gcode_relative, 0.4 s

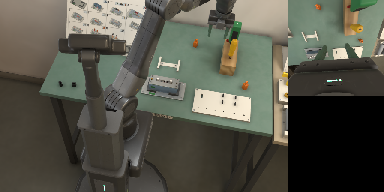R 522 -353 248, -1 1 -100, -2 -100 -1, 62. Base. Camera -758 -253 1432, 59 11 -80, 20 -98 2

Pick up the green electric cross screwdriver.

G91 G1 X82.9 Y-63.7 Z0.1 A-0.3 B-0.2 C-0.5 S62.2
